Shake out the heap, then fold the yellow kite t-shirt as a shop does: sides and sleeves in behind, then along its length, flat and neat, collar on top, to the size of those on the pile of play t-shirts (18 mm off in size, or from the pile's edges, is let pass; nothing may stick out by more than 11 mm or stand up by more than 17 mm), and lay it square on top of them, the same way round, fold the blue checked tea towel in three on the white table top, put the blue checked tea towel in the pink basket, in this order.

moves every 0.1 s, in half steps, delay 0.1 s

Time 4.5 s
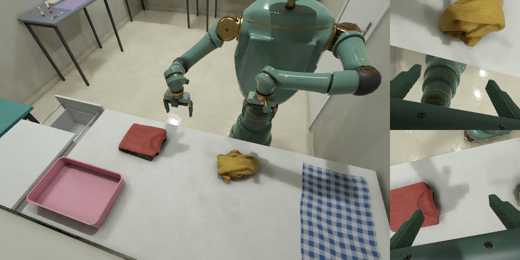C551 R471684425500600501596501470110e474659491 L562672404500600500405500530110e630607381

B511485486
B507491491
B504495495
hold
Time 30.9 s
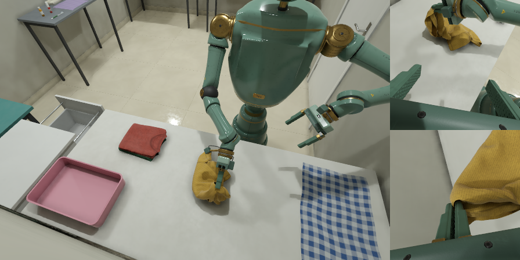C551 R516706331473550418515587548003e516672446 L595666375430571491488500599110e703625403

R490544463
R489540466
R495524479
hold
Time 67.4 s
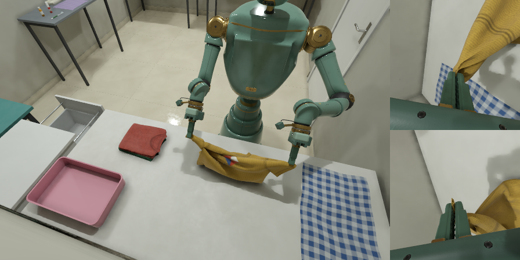C551 R487686382478571433522570568004e509686478 L591686347478571433522570567002e663666420

R484554455496502501500e518498491 L484554455494500502500
R484554455494502502500e519496489 L485556456
R485552454494500502500e524492482 L485554456495500504500
R484550455494500502500e533488473 L487552455
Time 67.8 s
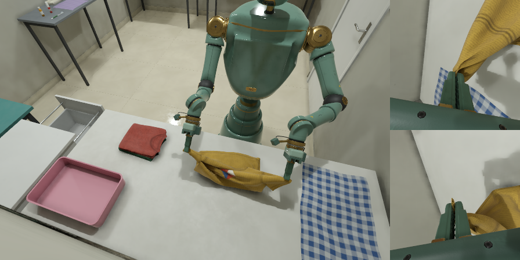C551 R483699372477569431522572566004e513685475 L588698337478569431522572565002e656668420

R485550456 L488552457496500501500
R488552457497500502500 L486552458496500501500
R487552455495500504500 L485552459494500502500
R485550456494502502500 L486550458
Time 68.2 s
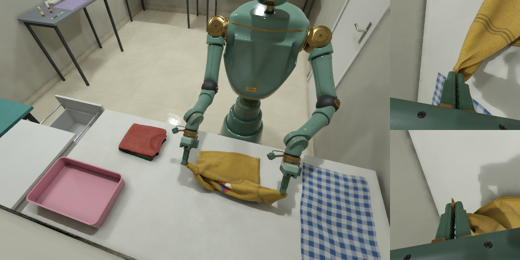C551 R480711362477567430521574564004e516681468 L585711327477567429521574563002e646669418

R481550457494502502500e496456458 L486552458495500504500
R483546460e494444452 L486546461
R494526475e493460468 L492528476496500501500
R501504492e497486490
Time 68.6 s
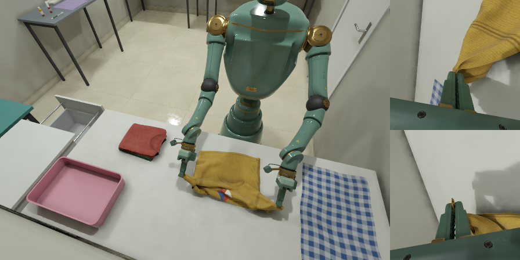C551 R477722354476565428521576562004e515671460 L582722319476565428520576562002e634666417

R500494500498500501500e502496499
Re500498500
R500498500
hold
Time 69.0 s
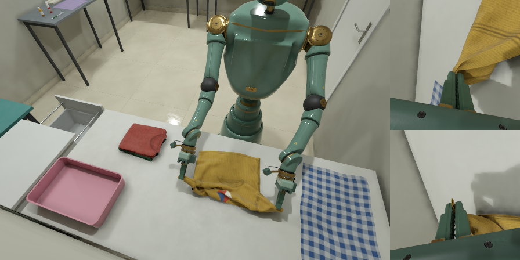C551 R477722353476564427520577561004e515671460 L582722319476564427520577561002e633666417

hold
hold
L500498503
R500496503 L500498503
L501498502
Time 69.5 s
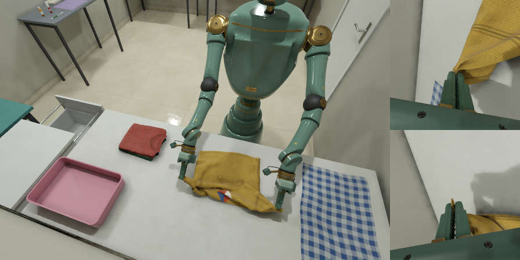C551 R477722353476564427520577561004e515671460 L582722319476564427520577561002e634666417

hold
hold
hold
R499512498 L500512500
R498524497 L500522497
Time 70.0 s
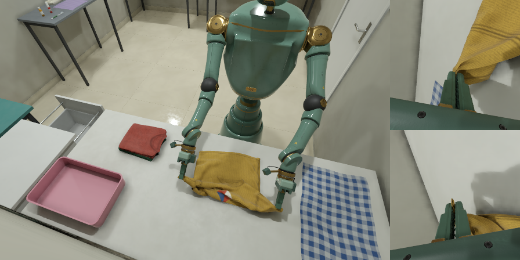C551 R477722353476564427520577561004e515671460 L582722319476564427520577561002e633666417

R496524498e492474483 L498522497
R499516498500500500519e496478485 L497516500500500500520
L501508502
R501502502
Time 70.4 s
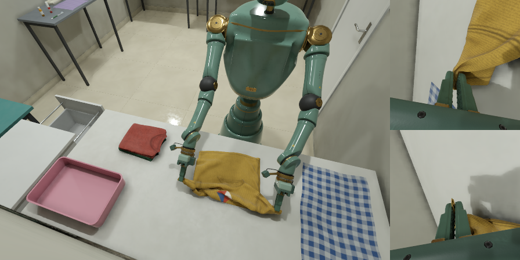C551 R477727353476564427520577561022e513667457 L581727318476564427520577561022e628665417

L500498500
R498498501500500500522 L500498500500498500523
hold
hold
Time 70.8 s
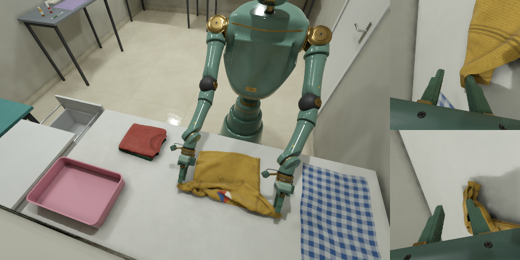C551 R477727353476564427520577561045e513667457 L582727318476564427520577561045e628665417

hold
R501498502500500500504 L501496502502500499503
R502488506504500499500 L502484503506500498500
R501476512510500497504 L506468508510500497504
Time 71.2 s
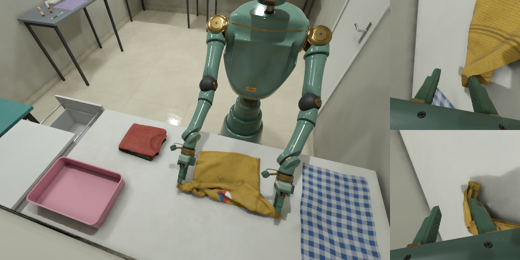C551 R477726353476565428520576562049e514668458 L582725318477566428520575562048e629664417

R503460518512500496500 L508450514510502497500
R502446523512500496503 L510438520512502496504
R505440526512500496500 L512444523512500496500
R505442526511500494500 L512458526512500496500
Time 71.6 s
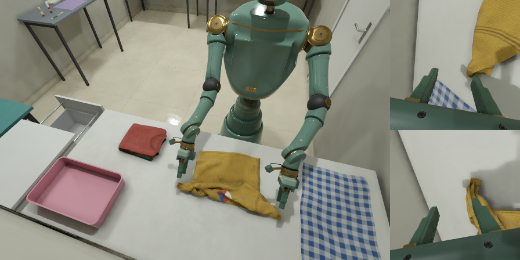C551 R478715358478572434522569569056e519672460 L584714322478572434522570568056e640664416

R506446525508500497500 L508480531516500495500
R508452524504500499500 L506494535522500493500
R511452524504500499500 L503502540524500492500
R513454525e504512509 L501504544524500492500
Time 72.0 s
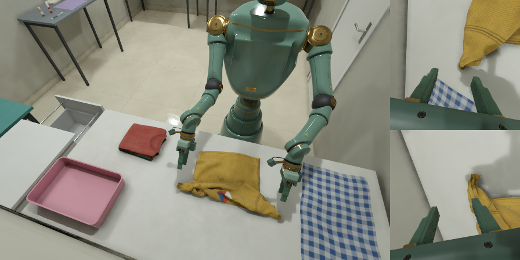C551 R479704363479575437524566571056e522675462 L586712329482581445526558577056e642664415

R515454526503500498500 L496504552524500492500
R512458526 L494502559524500492500
R508474517 L493504565524500492500
L491506569524500492500e501502502
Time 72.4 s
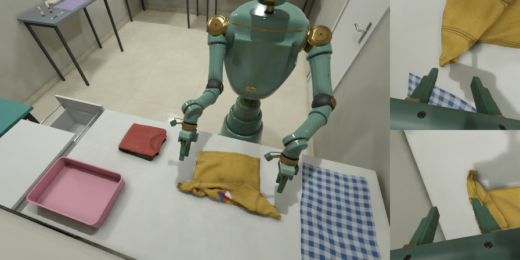C551 R482696367480576438524565572056e522677464 L585712341487591460529542586056e643665416

L488506574524500492500
R500500500 L485506581524498492500
L482508586524498492500
L479508593526500491500
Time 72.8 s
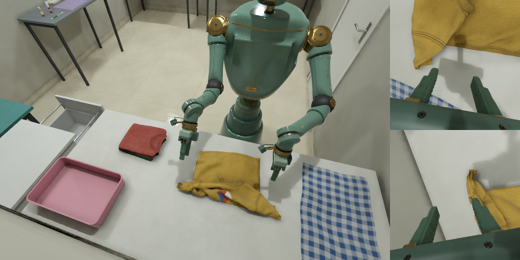C551 R482696367480576439524565572056e522677464 L582714358492597475530526592056e643667417

L477510597527500493500
L476510602527500493500
L476510605526500491500
L475512601524500492500
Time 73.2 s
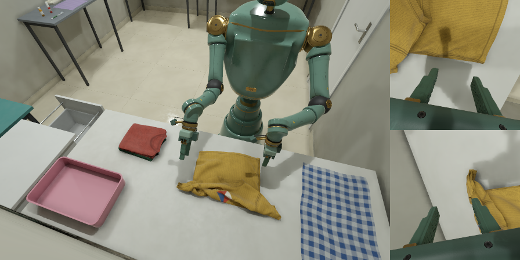C551 R482696367480576439524565572056e522677464 L577716379498600493531507595056e641670419

L484508566
L493502525506500498500
L499500506
hold
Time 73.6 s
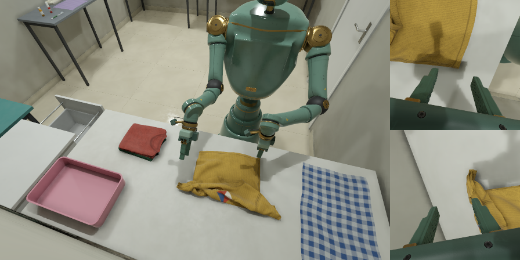C551 R482696367480576439524565572056e522677464 L575717387500600499531501595056e640671420

hold
hold
L498500501
hold
L500500500
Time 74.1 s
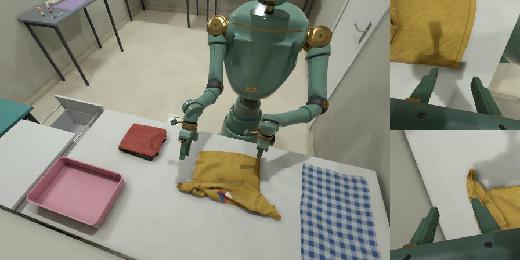C551 R482696367480576439524565572056e522677464 L575717387500600500531500595056e640671420

hold
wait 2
R497500502502500503500
R488502504503500510500
R478504507503500518500
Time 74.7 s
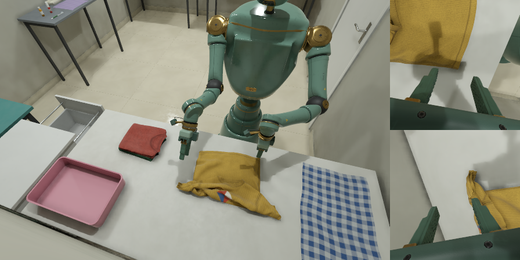C551 R481697368477576440522564573056e522677464 L575717387500600500531500595056e640671420

R467506509505500526500
R455506513509500538500e502510509
R446504518511498549500e503512510
R441496518513496558500e504514515
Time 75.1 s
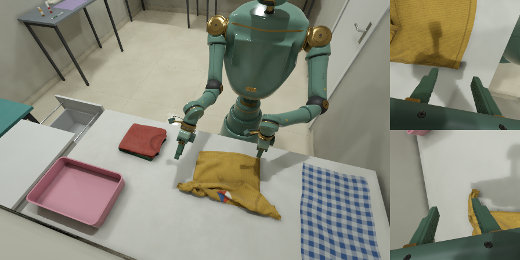C551 R472698370458571444504563577056e522679466 L575717387500600500531500595056e640671420

R437488519516494568500e500516517
R440478520519490576500e500518520
R448466516525484584500e501520522
R463456510531480592500e502520523
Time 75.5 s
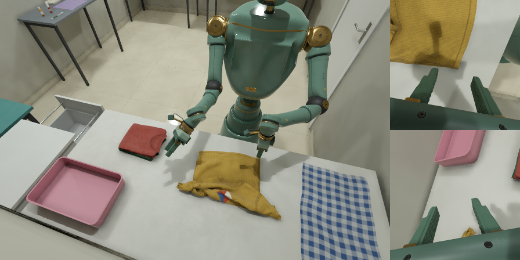C551 R458692374427543447461537584056e522682470 L575717387500600500531500595056e640671420

R481450501534476599500e502522526
R507446490539472606500e500524530
R533424463533464602500e490516520
R554392435523454595500e478500504
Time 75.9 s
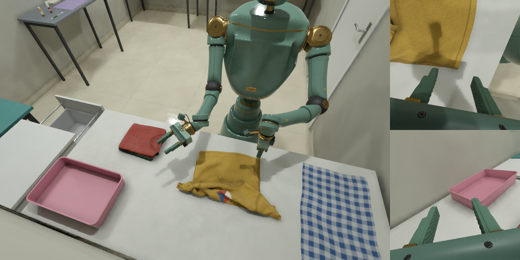C551 R460681370422505437438482576056e521687474 L575717387500600500531500595056e640671420

R572374422517448590500e470490493
R591380425515448591500e464486489
R610394433516448595500e462486489
R622416447515450598500e461484491
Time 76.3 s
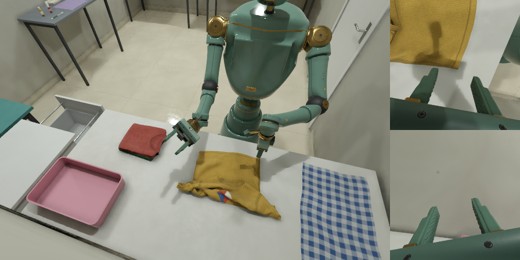C551 R478657354460474412445430546056e515684472 L575717387500600500531500595056e640671420

R629438462514452599500e461482491
R634466476515452604500e460480493
R628492492514452606500e458480494
R616518506514452606500e460478493
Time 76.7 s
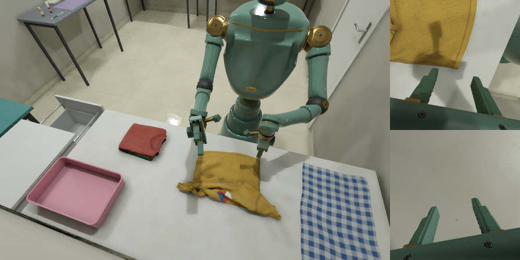C551 R508650348520479404507403523056e507680470 L575717387500600500531500595056e640671420

R602542517515452604500e461476491
R594562530512450603500e462476493
R595580547510446604500e465476493
R584594562509440600500e468476494
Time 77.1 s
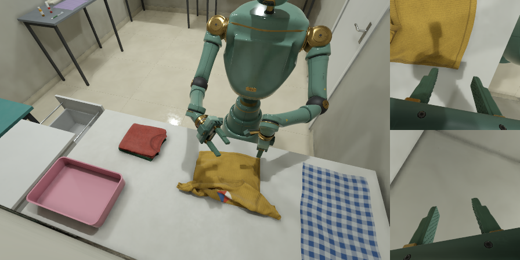C551 R526663353553512416560425527056e500675469 L575717387500600500531500595056e640671420

R562600574509438596500e470476493
R534604579508438591500e471476494
R508600581509438586500e474476495
R485594584512438580500e475476493
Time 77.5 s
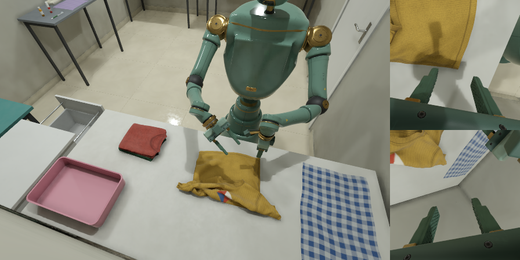C551 R534685370561558446577472557056e494671469 L575717387500600500531500595056e640671420

R467582579513440575500e476478495
R453570575513444568500e479480495
R444560572514446562500e482480499
R439548565514450556500e482482499
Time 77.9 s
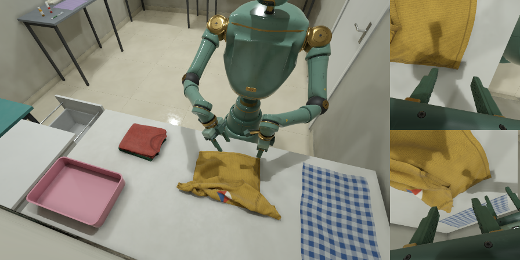C551 R525701386539588475554500584056e489668469 L575717387500600500531500595056e640671420

R439534555514454549500e485484496
R440526547514460542500e488486497
R446518538513464535500e490486497
R451512531513470530500e492488499
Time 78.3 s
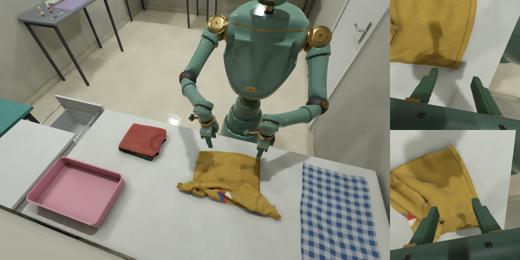C551 R512707396514599492526504597056e486665469 L575717387500600499531500595056e640671420

R459508525511478524500e493492498
R471504519509482518500
R481500511506488511500
R489498506502494506500
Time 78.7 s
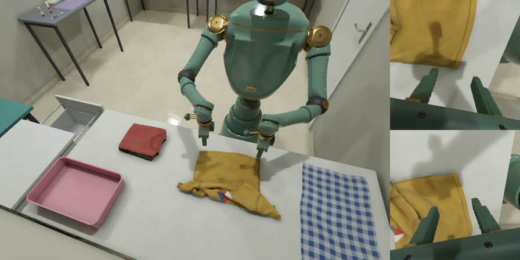C551 R505708400501600500512500599056e484664469 L575717387500600500531500595056e640671420

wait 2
R501500502
hold
R501506502 L501504502
R501518502500498500500 L500514503500502500500
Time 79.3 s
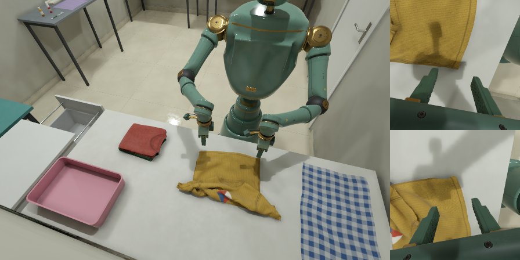C551 R505708401500600500511500599056e484664469 L575717387500600499531500595056e640671420

R501532502 L500524503500504500500
R501544502500496500500 L502530503500506500500
R502552503 L504536505
R502556503498496501500 L502540503500504500500
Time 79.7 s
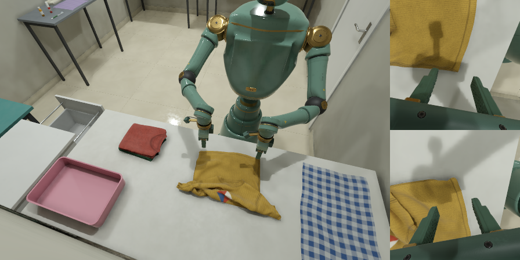C551 R505716401500600501509499600056e487668470 L575723388500600500534500594056e639674422

R500560503498496501500 L502542503500504500500
R500560503499496498500 L502540506500506500500
R502560503499496498500 L502540506
R501554502498496501500 L501540504498504501500
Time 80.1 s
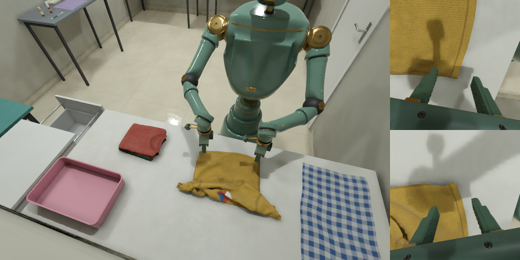C551 R505731402500600500505500600056e490672472 L576733389500600500538500593056e639677425

R500548503 L502536503498506501500
R501542502500496500500 L502528503
R501532502 L502520503500504500500
R501516502 L501510502
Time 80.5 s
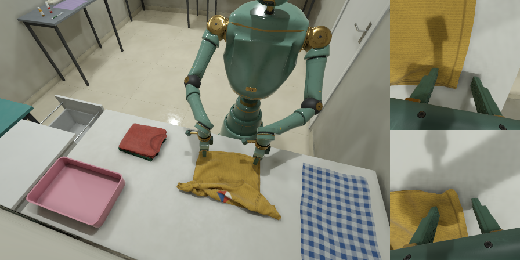C551 R505740402500600501503499600056e493674472 L576739389500600500540500592056e638678426

hold
hold
R498502501500500500500
R500502503500500500503 L501502502500500500503
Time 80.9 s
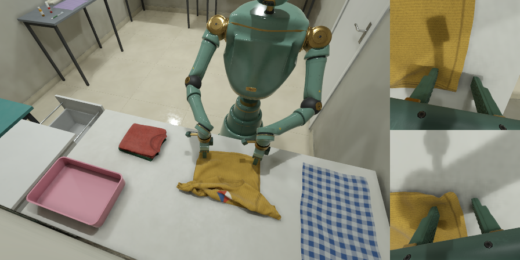C551 R505741402500600500503500600056e493675472 L576740389500600499541501591056e638678426

R501504502500500500503 L501504502502500499503
R500504500500500500495 L500504500502500499495
hold
hold
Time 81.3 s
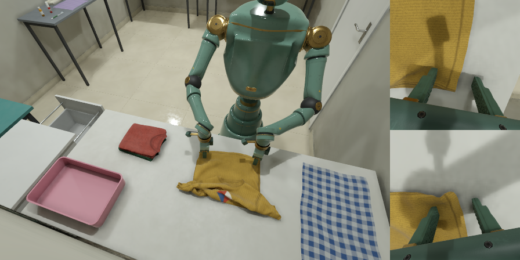C551 R505741402500600499502501600054e493675473 L576740389500600499541501591054e638678426

hold
R500504503503500500494 L501504502502498499493
hold
hold
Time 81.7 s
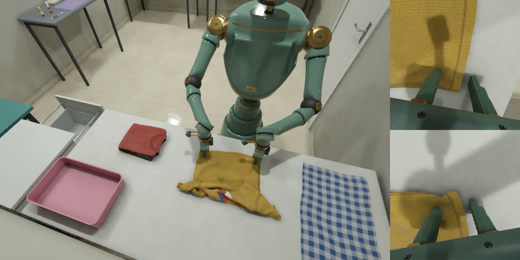C551 R505741402500600499502501600048e493675472 L576740389500600499541501591047e638678426

R500504503502500499493 L501504502502500499494
hold
hold
R500504503503500500493 L501504502503500500493
